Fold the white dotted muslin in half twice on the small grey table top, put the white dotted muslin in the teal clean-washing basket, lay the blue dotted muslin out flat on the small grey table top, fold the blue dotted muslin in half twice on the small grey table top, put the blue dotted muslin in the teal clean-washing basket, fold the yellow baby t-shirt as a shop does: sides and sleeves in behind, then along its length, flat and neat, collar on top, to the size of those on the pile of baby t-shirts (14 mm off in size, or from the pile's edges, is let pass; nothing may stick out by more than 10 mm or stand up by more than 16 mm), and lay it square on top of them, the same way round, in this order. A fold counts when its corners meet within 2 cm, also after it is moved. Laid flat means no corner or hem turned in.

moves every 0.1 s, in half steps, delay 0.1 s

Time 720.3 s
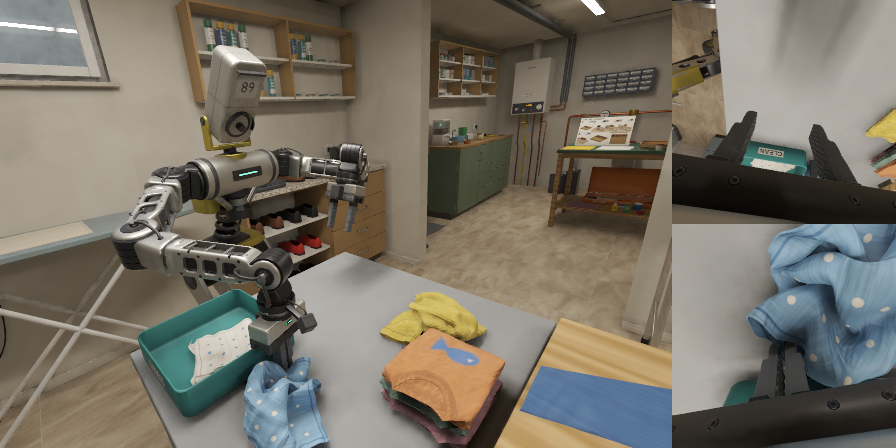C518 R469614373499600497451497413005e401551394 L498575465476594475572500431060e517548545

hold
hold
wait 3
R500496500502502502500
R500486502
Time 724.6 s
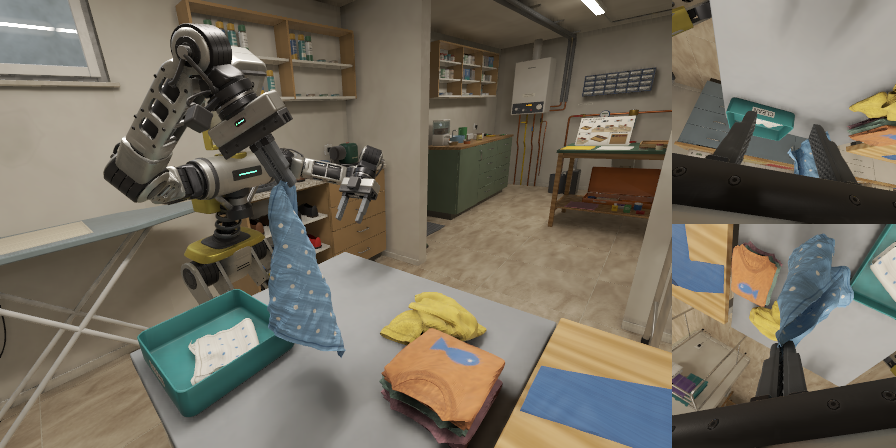C518 R483521376545589508413543524002e407517396 L505570468460574445581500442060e515556564

R510470538515530485500 L506496504492494506500
R506472546515530485500 L508496504492494506500
R504474552513530485500e473506489 L506498502492494506500
R503476560513530485500 L506496500490494504500
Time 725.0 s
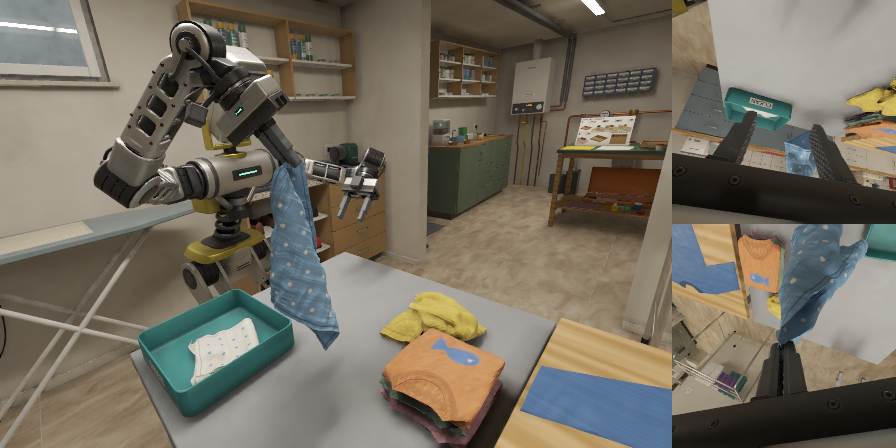C518 R485515385557582506426548547002e402519394 L507569469459568439584501445060e514558567

R501478568515532485500 L506496502490496504500
R501482572515532485500 L508496502492496506500
R499484574513530485500 L508496502492494506500
R497488576511530487500 L508496502490494504500
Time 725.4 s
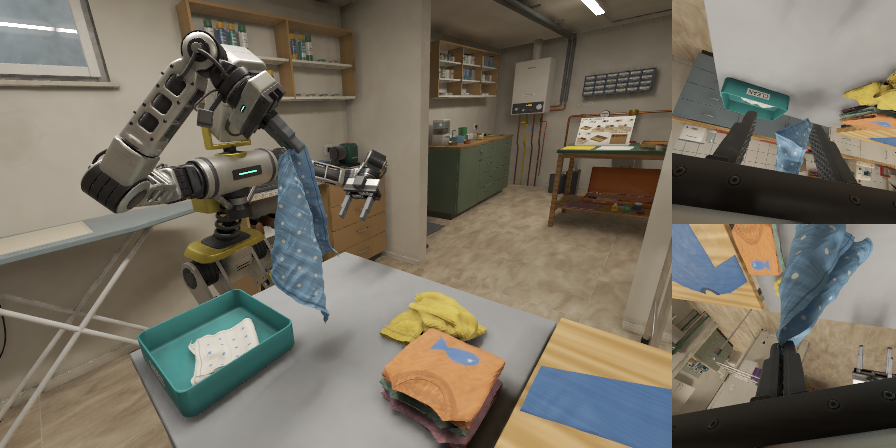C518 R485511400566575499444550566002e398521393 L508568469459563433586501448060e513560570

R497490574511528487500 L506496502492494504500
R499494562510522490500 L506498500494494504500
R500498546508518492500 L504498500494496502500
R501498526
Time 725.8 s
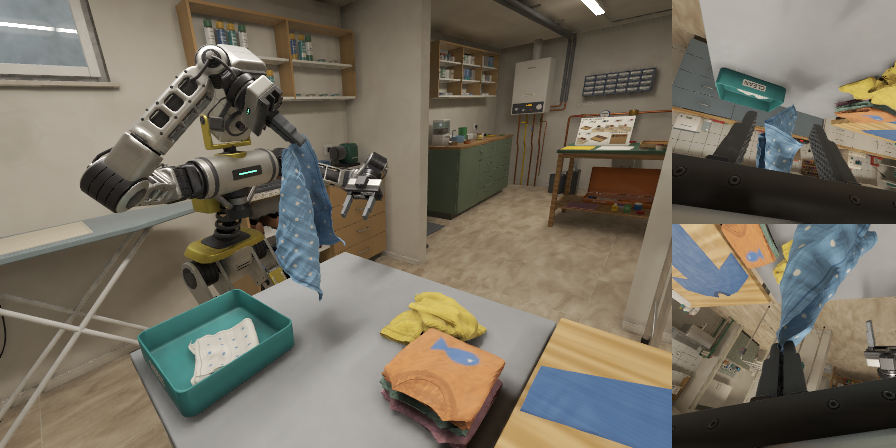C518 R485510414571570491461549578002e398520393 L510567469460558429588500452060e512561573

hold
hold
hold
hold
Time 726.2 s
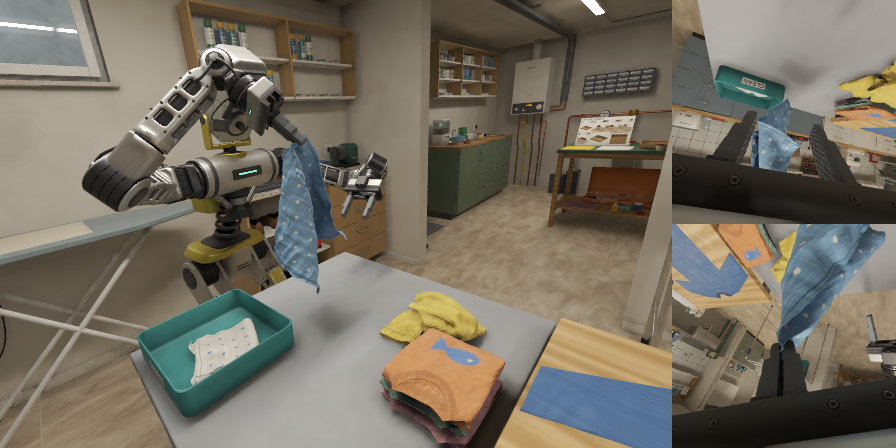C518 R485510415571570491462549579002e399520393 L510567469460557428588500452060e512561573

hold
hold
hold
hold
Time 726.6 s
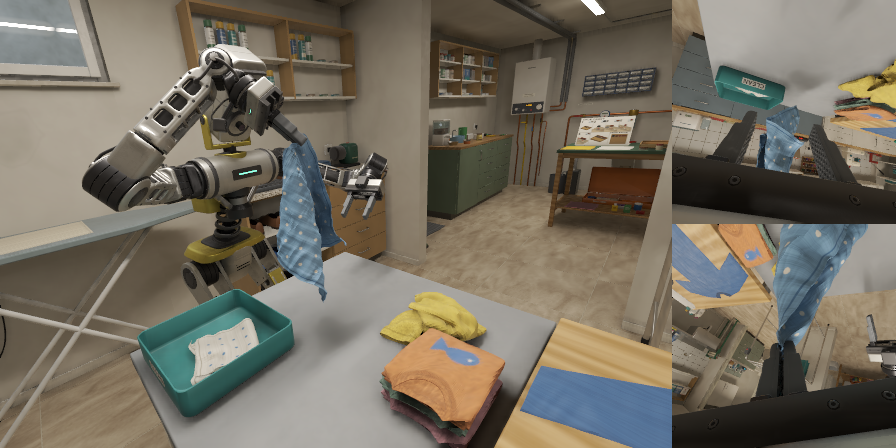C518 R485510415571570491462549579002e399520393 L510567469460558428588500452060e512561573

hold
hold
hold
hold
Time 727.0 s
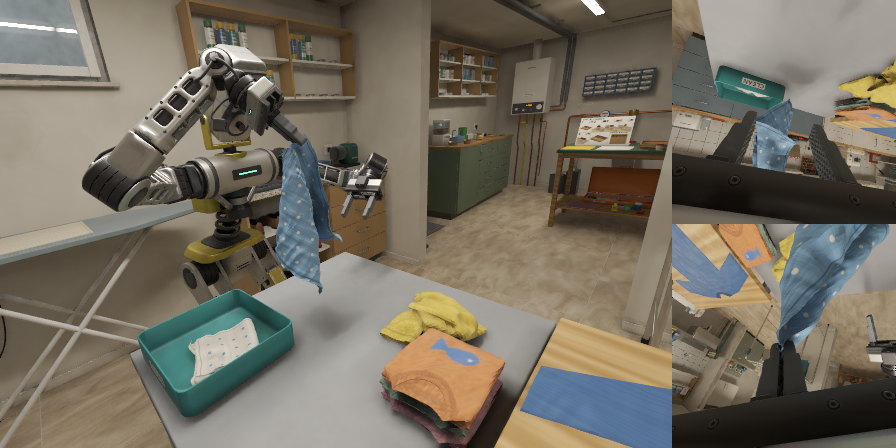C518 R485510415571570491462549579002e399520393 L510567469460558428588500452060e512561573

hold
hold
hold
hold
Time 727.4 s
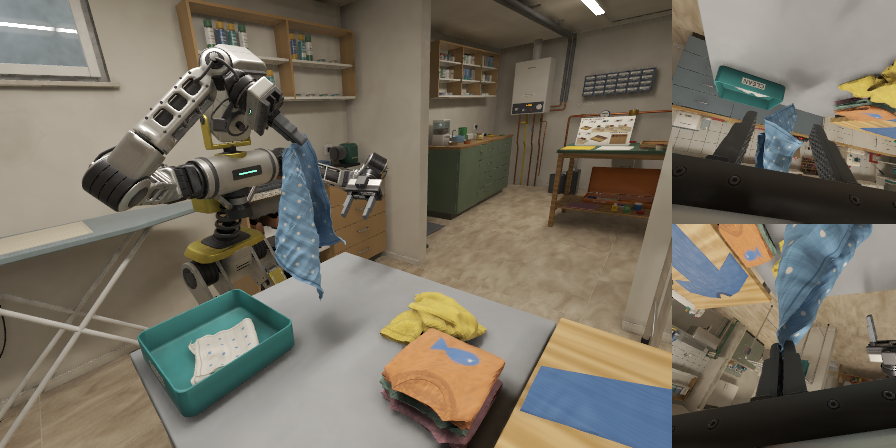C518 R485510415571570491462549579002e399520393 L510567469460558428588500452060e512561573

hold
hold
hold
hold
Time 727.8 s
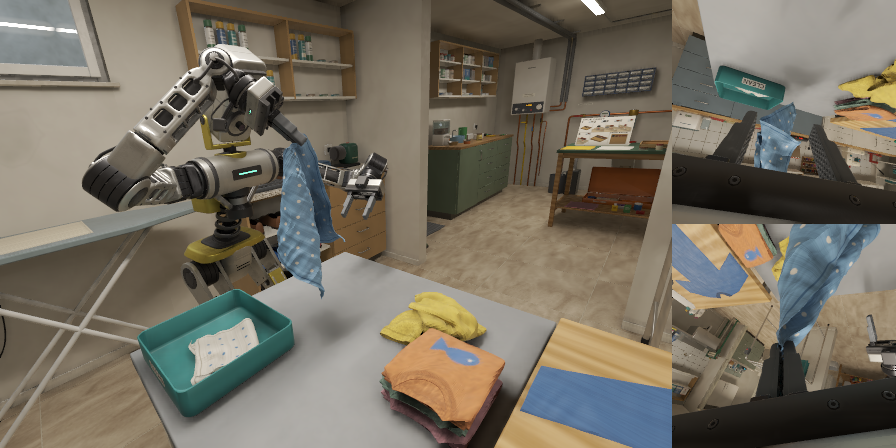C518 R485510415571570491462549579002e399520393 L510567469460558428588500452060e512561573

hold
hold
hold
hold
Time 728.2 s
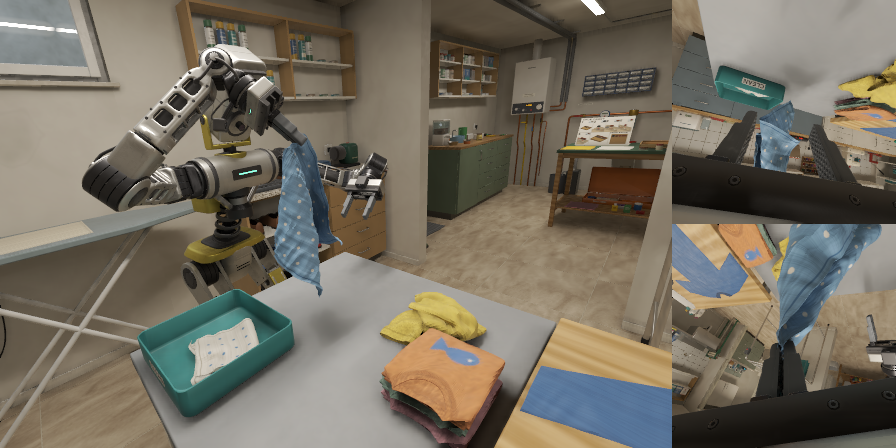C518 R485510415571570491462549579002e399520393 L510567469460558428588500452060e512561573

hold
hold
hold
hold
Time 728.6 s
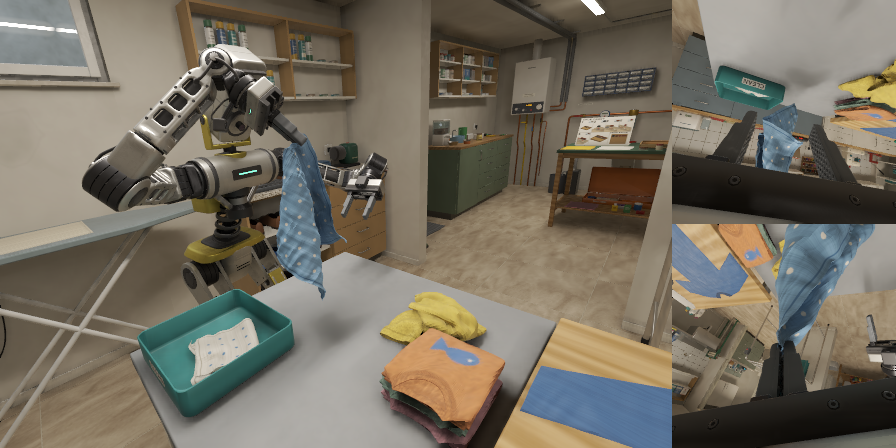C518 R485510415571570491462549579002e399520393 L510567469460558428588500452060e512561573

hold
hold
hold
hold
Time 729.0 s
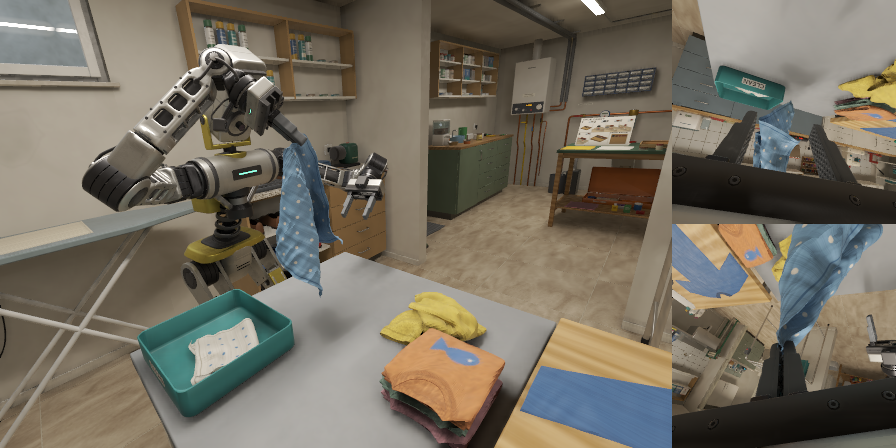C518 R485510415571570491462549579002e399520393 L510567469460558428588500452060e512561573

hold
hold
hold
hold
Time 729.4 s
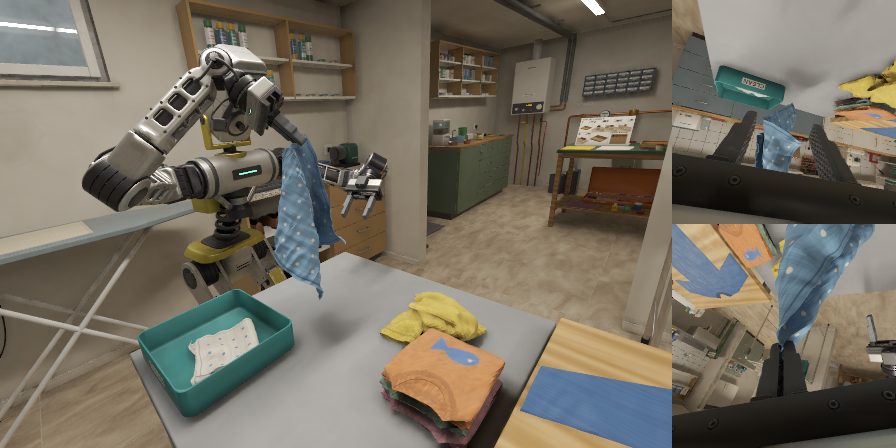C518 R485510415571570491462549579002e399520393 L510567469460558428588500452060e512561573

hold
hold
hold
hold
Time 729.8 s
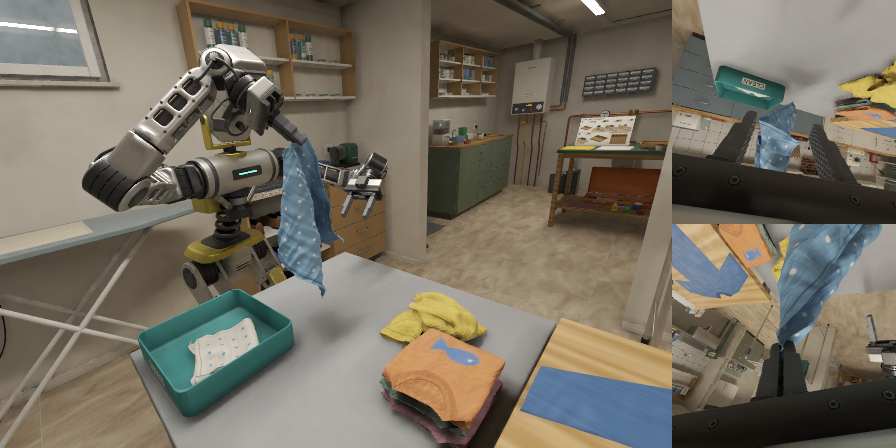C518 R485510415571570491462549579002e399520393 L510567469460558428588500452060e512561573

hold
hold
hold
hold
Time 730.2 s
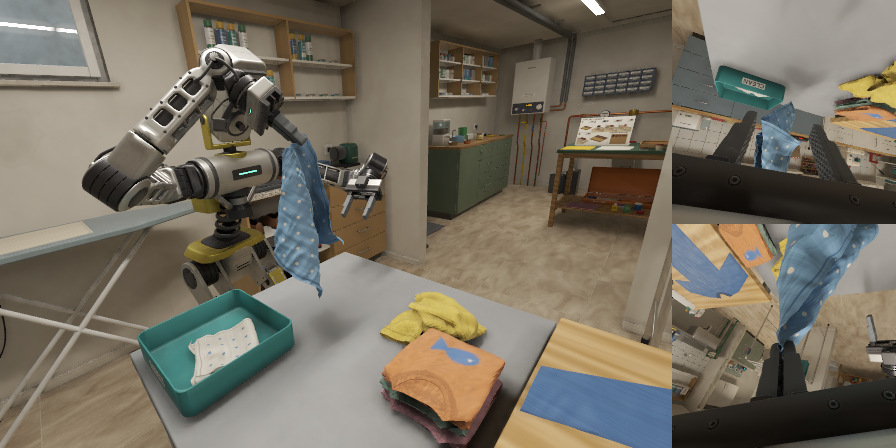C518 R485510415571570491462549579002e399520393 L510567469460558428588500452060e512561573

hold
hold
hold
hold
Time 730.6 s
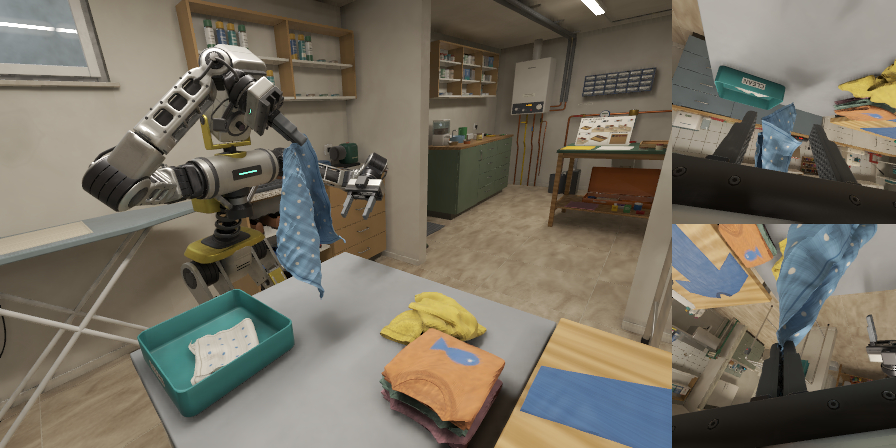C518 R485510415571570491462549579002e399520393 L510567469460558428588500452060e512561573

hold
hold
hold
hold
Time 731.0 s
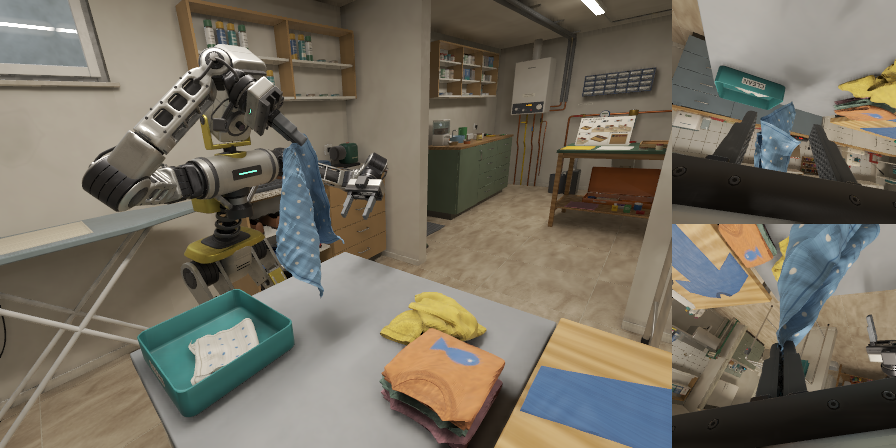C518 R485510415571570491462549579002e399520393 L510567469460558428588500452060e512561573

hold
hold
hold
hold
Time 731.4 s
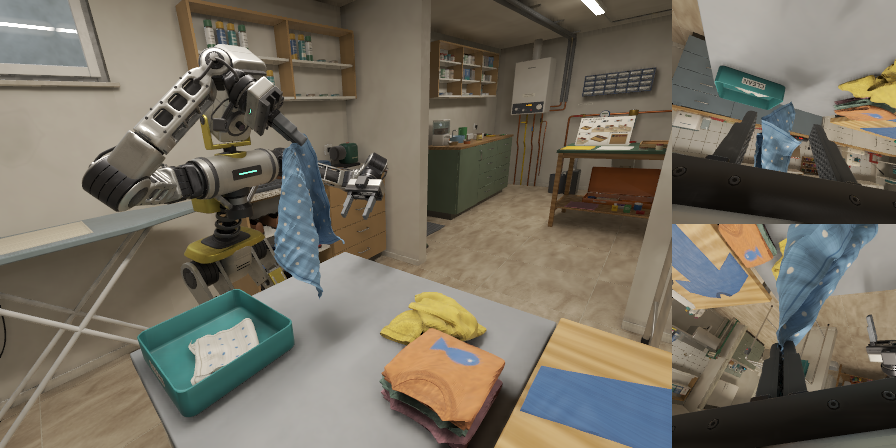C518 R485510415571570491462549579002e399520393 L510567469460558428588500452060e512561573

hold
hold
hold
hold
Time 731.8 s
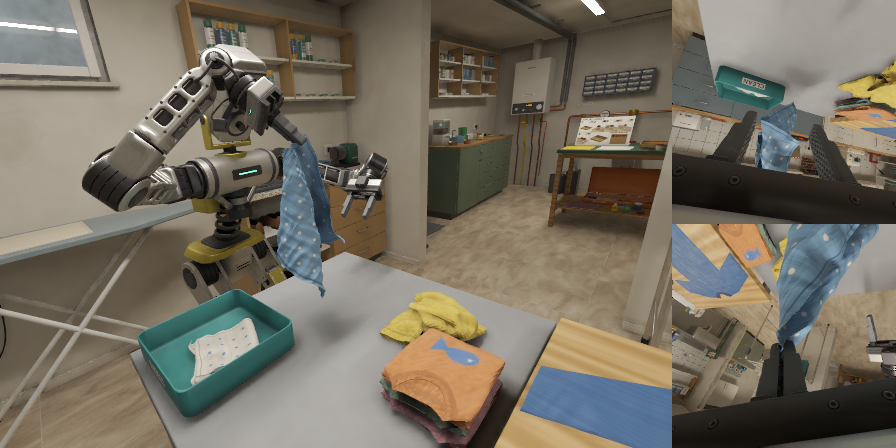C518 R485510415571570491462549579002e399520393 L510567469460558428588500452060e512561573

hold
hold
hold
R500500500498498500500 L498500498500496506500
R500500500494496500500 L498500496501492512500
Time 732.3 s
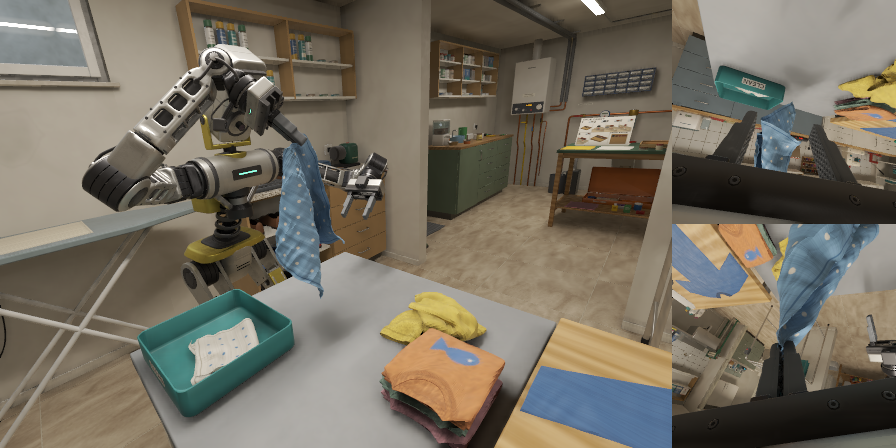C518 R485510415571570491462549578002e399520393 L510567469460557428588500452060e512562573

R500500500492492500500 L498500494503488516500
R500500500490490500500 L496500492503486518500
R500500498490490500500 L494500492501484522500
R500500500488490501500 L496500492501482524500
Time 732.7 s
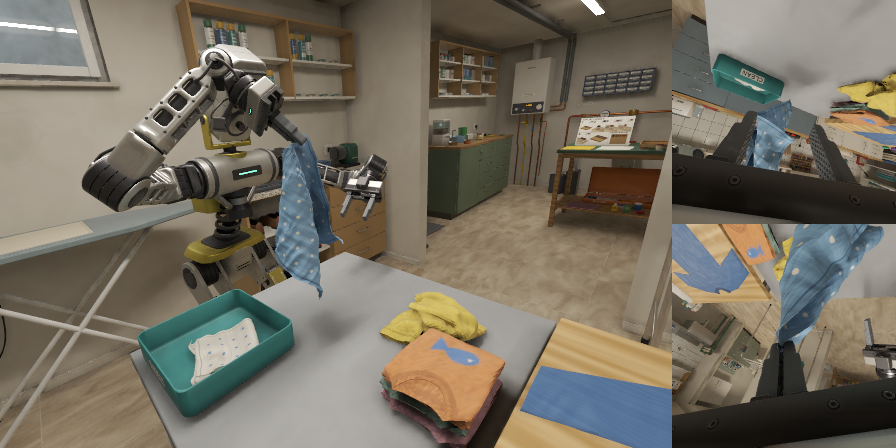C518 R485510415572569491456554572002e399520393 L508567467460553425591514462060e511563574

R500500500488490501500 L498500494503480522500
R500500500490490502500 L498500494503480522500
R500500500490490502500 L496502492503482524500
R500500500490490500500 L496502492501482524500
